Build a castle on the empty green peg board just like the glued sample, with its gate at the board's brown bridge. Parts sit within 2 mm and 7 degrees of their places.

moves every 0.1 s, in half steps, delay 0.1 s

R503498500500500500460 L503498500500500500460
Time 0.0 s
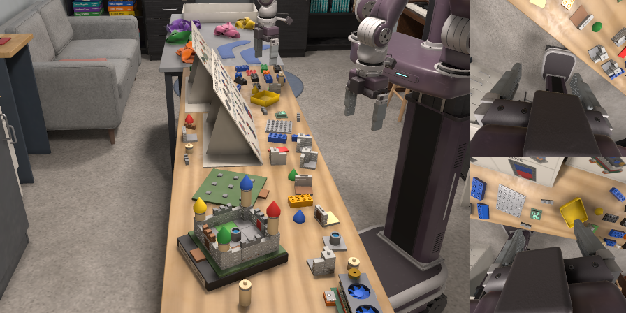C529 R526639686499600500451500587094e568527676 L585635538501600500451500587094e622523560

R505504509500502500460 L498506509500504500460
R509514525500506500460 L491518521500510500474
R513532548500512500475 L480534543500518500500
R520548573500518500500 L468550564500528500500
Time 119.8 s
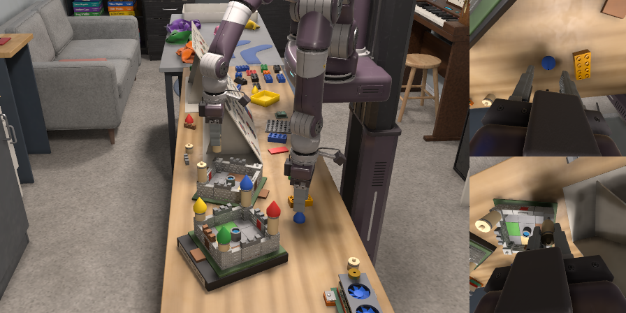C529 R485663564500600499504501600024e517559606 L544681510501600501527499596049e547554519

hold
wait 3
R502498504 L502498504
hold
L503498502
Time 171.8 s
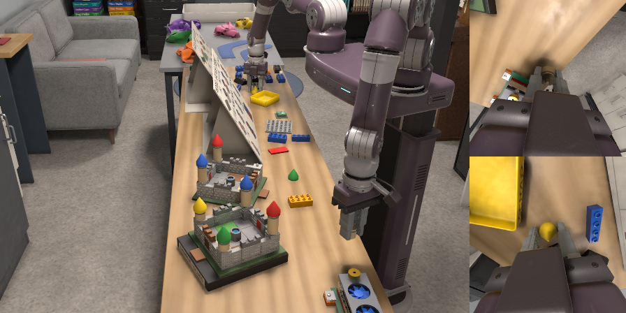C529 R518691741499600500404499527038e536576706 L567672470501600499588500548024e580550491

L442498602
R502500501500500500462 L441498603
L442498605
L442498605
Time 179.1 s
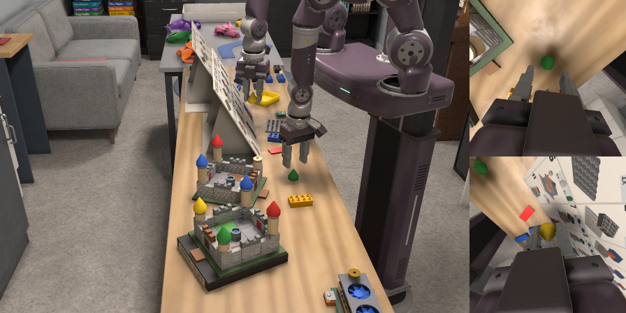C529 R513646603499600501404499528031e529522613 L546681562500600500587500549050e556554560

R500494470
R500498490
hold
hold
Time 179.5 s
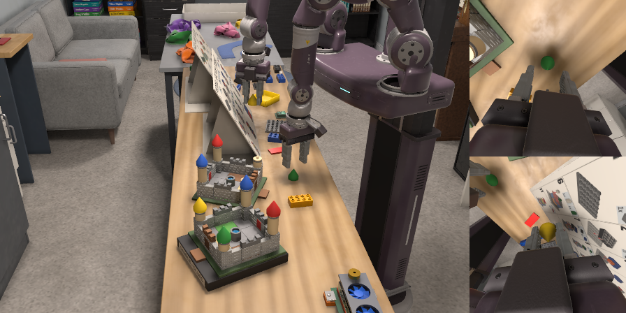C529 R513645597500600500404500528031e532522610 L546681562500600501587500549050e556554560

L501516498500500500496
L501534498
L504544498499502502500
L503544500499502502492
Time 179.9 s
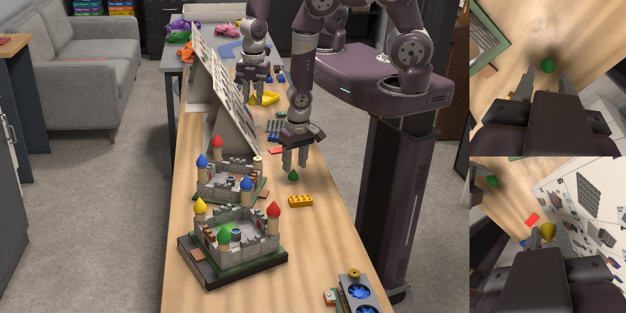C529 R513645597500600500404500528031e532522610 L546686562500600500587499549046e555558560

L503534500
L503522500
L502510501
hold
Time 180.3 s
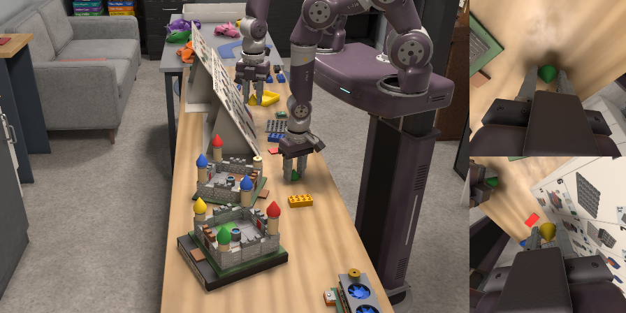C529 R513645597500600499404500528031e532522610 L546693562500600500587500549038e555565560

hold
L500498500500500500462
hold
hold
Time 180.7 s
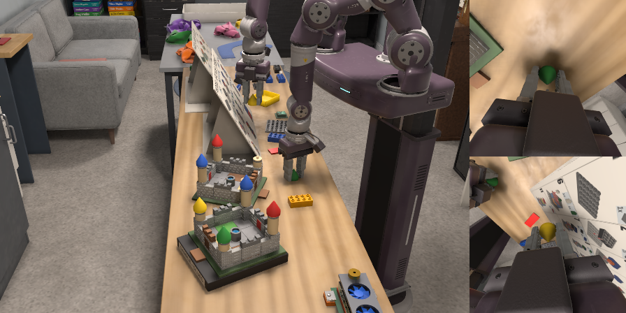C529 R513645597500600500404500528031e532522610 L546693562500600500587500549031e555566560

hold
hold
L503498500
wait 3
L503480500
L502458501
L500428500
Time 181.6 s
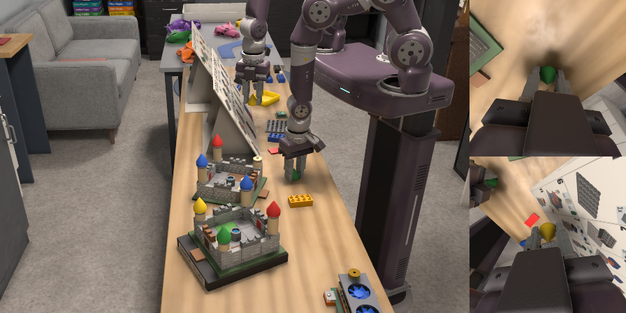C529 R513645597500600500404500528031e532522610 L546691562500600500587500549031e555564560

L498410499
L484420495
Re502500501 L469440491e459440494
Re503500502 L463454489e454454495
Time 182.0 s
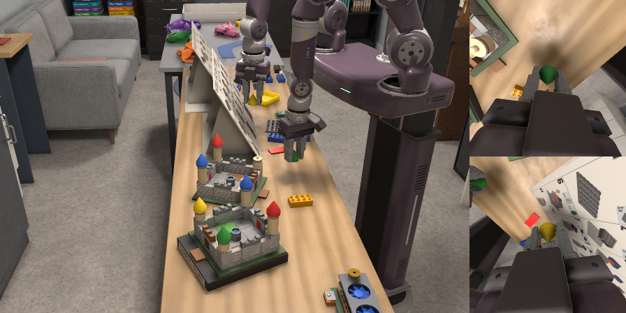C529 R513645597500600500404500528031e532522610 L544675561499600500587500549031e554548560

Re503500502 L466470492500502500500e461470495
L470480492
L475484491
L475484491
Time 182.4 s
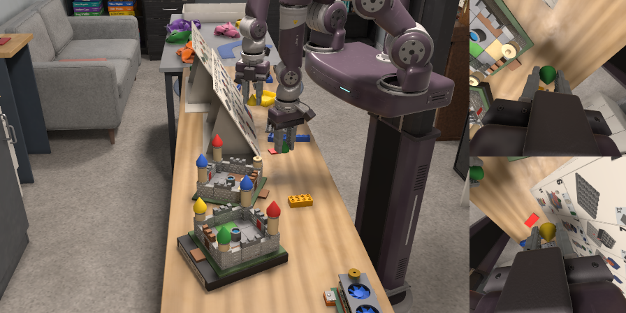C529 R513645597500600499404500528031e532522610 L536667560500600500588500548031e547540558

L473482492
L473482492
L460482490
L443484486498502499500
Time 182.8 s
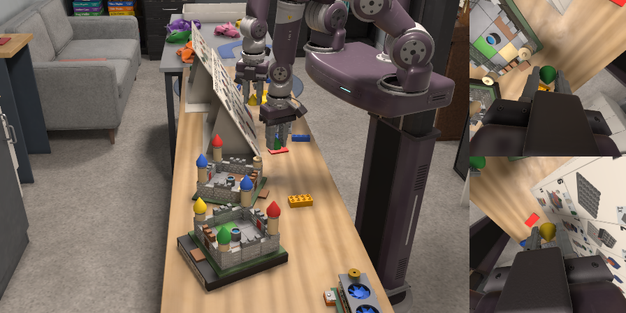C529 R513645597500600499404500528031e532522610 L530664558500600500588500548031e547538556

L444494487
L460508490
L479510494500500503500
hold
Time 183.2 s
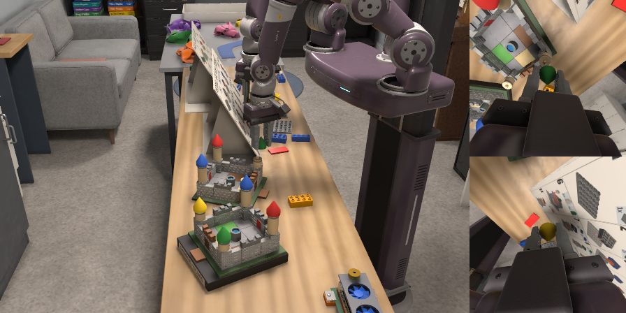C529 R513645597500600500404500528031e532522610 L519663555501600500588499547031e545540554

hold
L503498500
hold
L502506501
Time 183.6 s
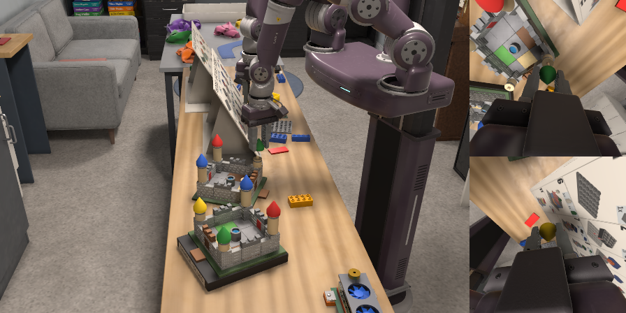C529 R513645597500600499404500528031e532522610 L518664555500600500588500547031e544541553

L502518501
L502524501
L502522501
L502516501
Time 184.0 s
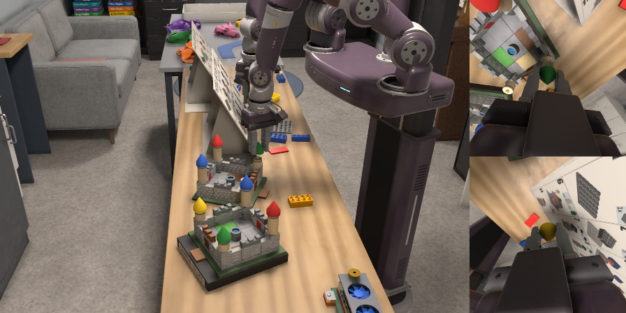C529 R513645597500600499404500528031e532522610 L518667555501600500588500547031e543544554

L502512501
L502508501
L503506500
L503506500
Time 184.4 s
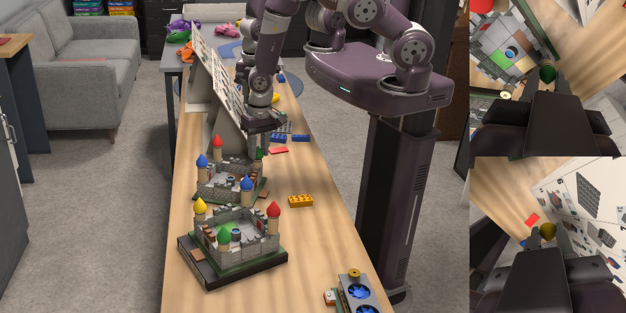C529 R513645597500600499404500528031e532522610 L518670555500600500588500547031e541547554

L503506500
L503504500
hold
hold
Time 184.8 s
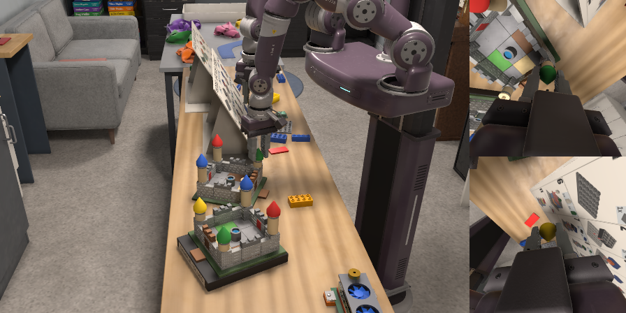C529 R513645597500600499404500528031e532522610 L518672555500600500588500547031e540548554

L502498501500500500512
hold
hold
L501484498
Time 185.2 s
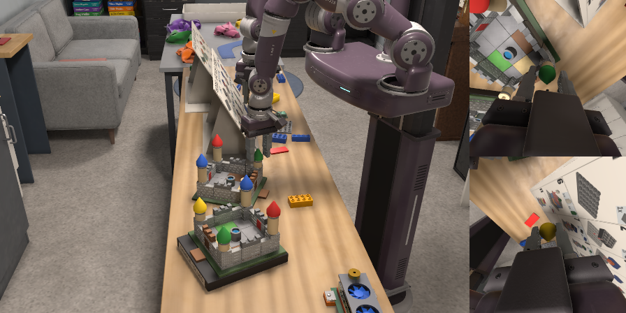C529 R513645597500600499404500528031e532522610 L518672556500600500588500547043e540548554

L501464498
L509444495
R503498500 L521430486
R503500487 L542436464
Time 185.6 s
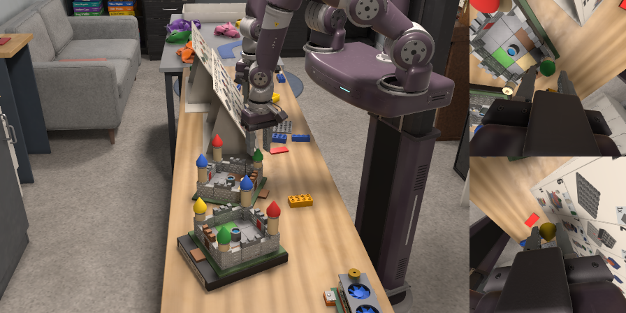C529 R513645597500600499404500528031e532522610 L518665555500600500588500547043e544542553

R501504466 L569458440
R498510433500500503500 L588474421
R496518401 L597480413
R495524382 L599480414498500499500
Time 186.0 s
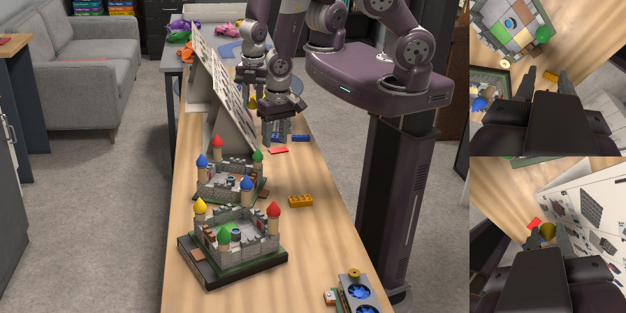C529 R512646590500600500404499529031e532524605 L531655544500600500588500547043e553531545

R493528378 L598482419
R491528377 L585484432
R490530379 L563488450
R489530380 L538492471
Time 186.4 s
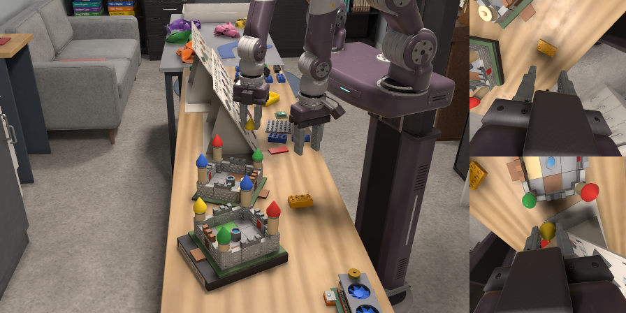C529 R511652564499600501404499529031e532534589 L550651527499600500588500547043e563525532

R487530379496502502500e498536463 Le524502495
R488528385 L504498498
R489526396
R492520418
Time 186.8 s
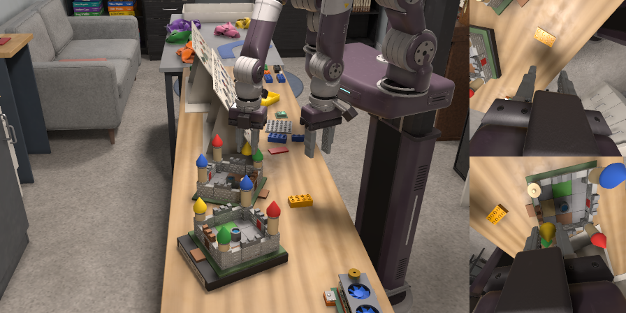C529 R508659539499600500404499529031e533548576 L555650523500600500588500547043e568524529

R496514446496500499500
R498506470
hold
hold
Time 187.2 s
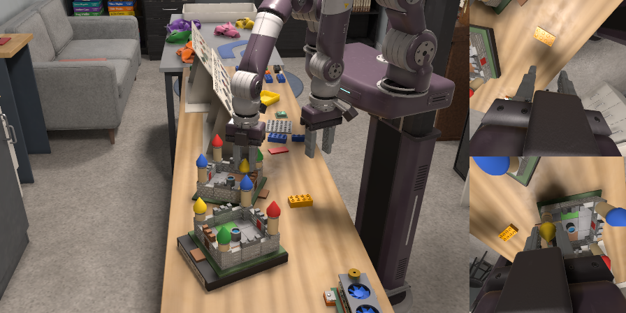C529 R507662525500600499404500529031e533558570 L555650523500600500588500547043e568524529

hold
hold
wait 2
R499498504 L499498504
hold
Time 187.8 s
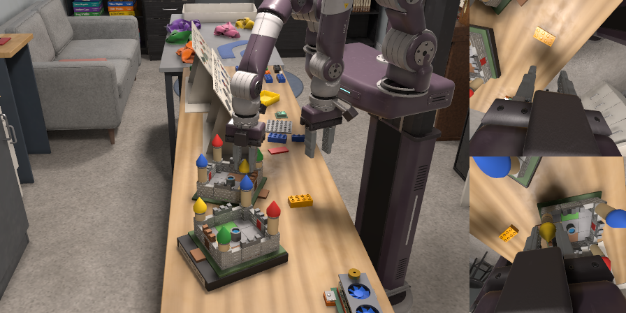C529 R507662525500600499404500529031e533558570 L555650523500600500588500547043e568524529

hold
hold
R503508502
R506518502
R506522502
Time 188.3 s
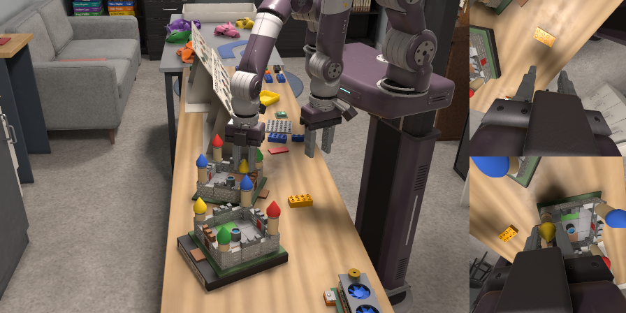C529 R507663525500600499404500529031e533559570 L555650523500600500588500547043e568524530

R503520502
R502514501
R502510501
R500508503
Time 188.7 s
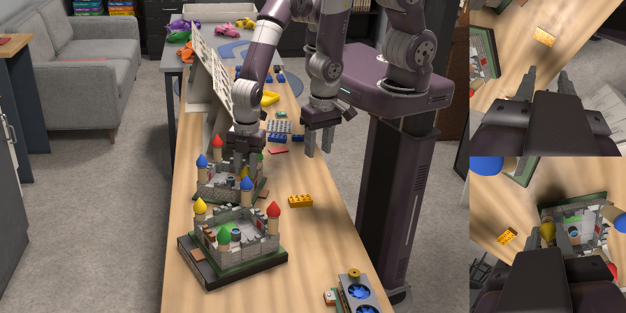C529 R507667525500600499404500529031e533562569 L555650523500600500588500547043e568524530

R500506503
R500504503
R500504503
hold
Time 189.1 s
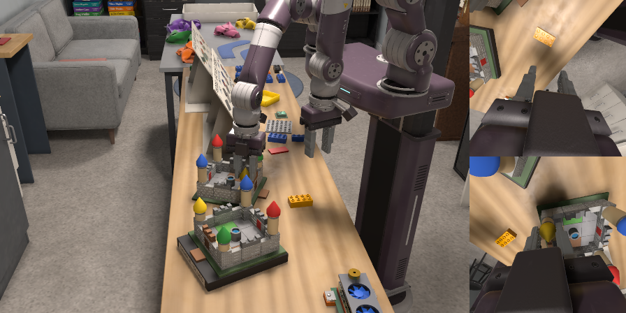C529 R507669525500600499404500529031e532563569 L555650523500600500588500547043e568524530

hold
R503498502
hold
hold
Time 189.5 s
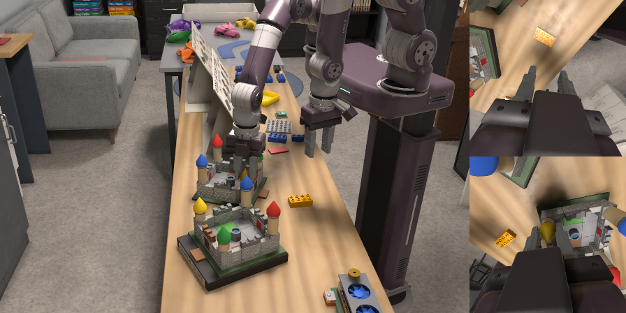C529 R508670525499600499404500529031e532564569 L555650523500600500588500547043e568524530

hold
R500498503500500500512
hold
hold
hold
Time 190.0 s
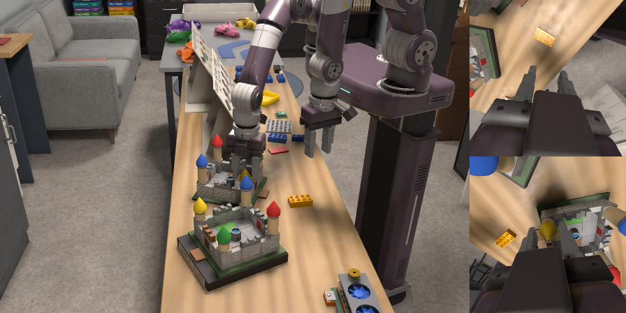C529 R508670525500600499404500529043e532564569 L555650523500600500588500547043e568524530

R502488501
R502470501
R507452510
R516442525
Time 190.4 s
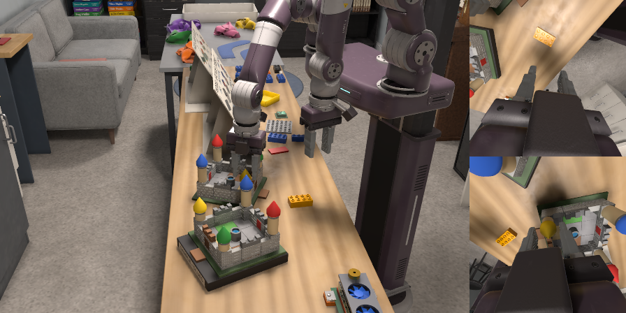C529 R508667525500600499404500529043e533561569 L555650523500600500588500547043e568524530

R533446546
R552462570
R563474589
R568480595
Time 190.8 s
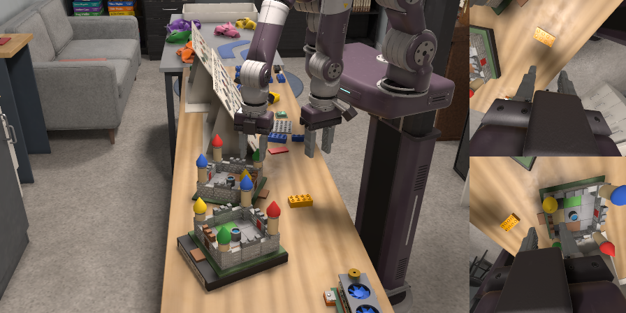C529 R514657534499600498404500529043e537547574 L555650523500600500588500547043e568524530

R570480596
R568482598
R568484598
R567484594
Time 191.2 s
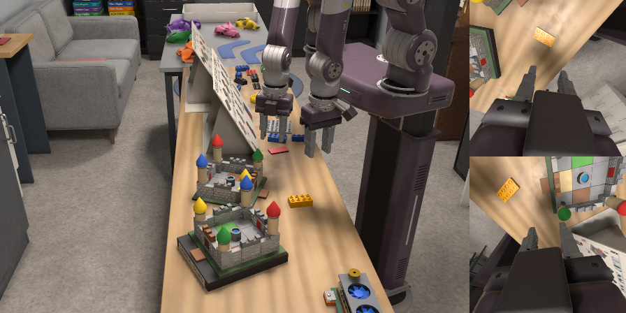C529 R528653554499600498404499530043e543534583 L555650523500600500588500547043e568524530

R557484579
R543488559
R526494535
R512498517
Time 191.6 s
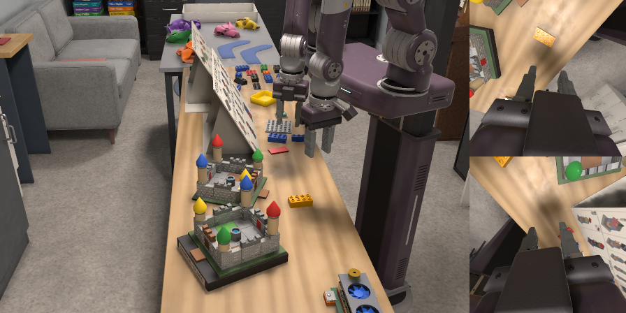C529 R540650570499600498404499529043e549526589 L555650524500600500588500547043e568524530

hold
hold
hold
hold
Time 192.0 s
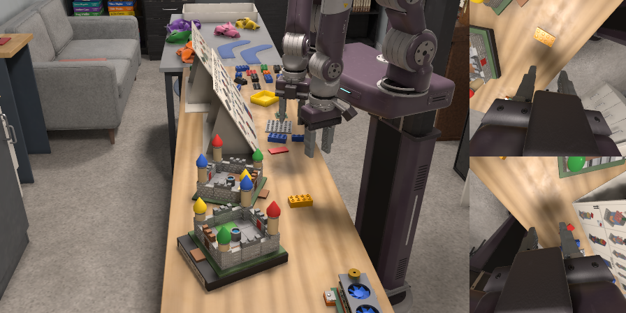C529 R541650572499600499404500529043e549526590 L555650523500600500588500547043e568524530

hold
hold
hold
hold
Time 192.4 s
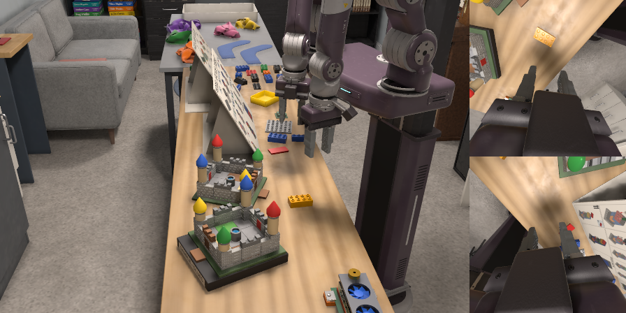C529 R541650572499600499404500529043e549526590 L555650524500600500588500547043e568524530

hold
hold
hold
hold
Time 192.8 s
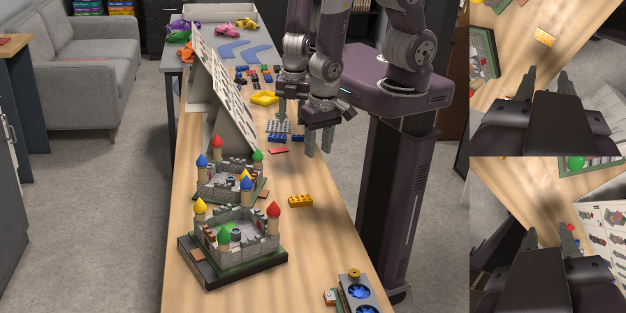C529 R541650572499600499404500529043e549526590 L555650523500600500588500547043e568524530

done
